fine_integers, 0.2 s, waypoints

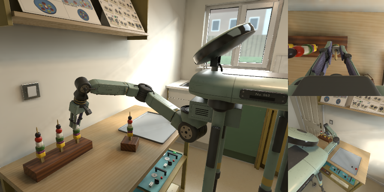R 804 250 163, 34 0 -94, 1 -100 0, 23. Base. Camera 32 809 574, 49 -83 -27, -86 -52 1
80413,25010,16323,-30911,-134,-5485,2324,0,0,0

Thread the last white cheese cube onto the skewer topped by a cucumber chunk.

80415,24984,16196,-30945,-74,-5472,3540,-71,97,-1
